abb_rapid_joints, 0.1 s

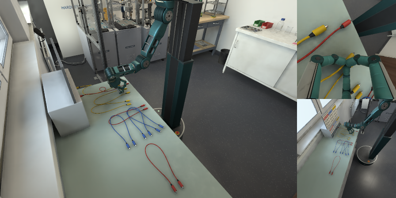R joints -9 25 72 -34 -109 -133, 412 3 25, -58 -2 -81, -45 84 30, 3, tips 0 -10 135, 6 4 133, -10 6 135. Torso joints 759. Base. Camera 748 990 792, -38 -66 -64, -88 48 2
MoveAbsJ [-8.9,24.9,71.6,-34.1,-109.4,-132.7], vmax, fine, tool0;
g_MoveTo 2.9;
Set_thumb [0.0,-10.3,135.4];
Set_index [6.2,3.6,132.6];
Set_middle [-10.2,5.9,135.2];
Set_torso [759.3];
Set_base [0.0,0.0,0.0];

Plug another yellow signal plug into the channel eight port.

MoveAbsJ [-8.9,25.1,72.2,-34.3,-110.2,-133.3], vmax, fine, tool0;
g_MoveTo 0.0;
Set_thumb [0.0,-4.8,132.4];
Set_index [2.8,1.6,130.6];
Set_middle [-3.9,2.5,130.9];
